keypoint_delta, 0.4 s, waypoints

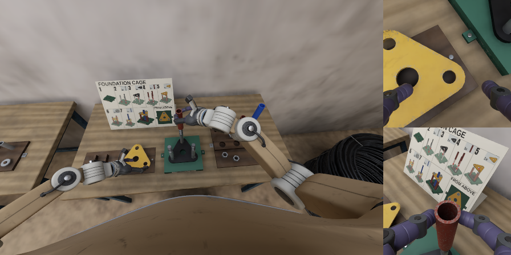R -51 479 380, -61 56 56, 68 0 73, 20, tips 0 -19 144, 0 18 145. L -266 702 233, 31 85 42, 90 -12 -42, 80, tips 0 49 146, 0 -48 146. Base. Head -5 57. Camera 774, 0 84 54, 100 0 0

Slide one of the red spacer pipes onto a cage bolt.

R499589501510501511490501489t500526487i500463479 L500500500504499498496501502t500500500i500500500 B500500500 E500499
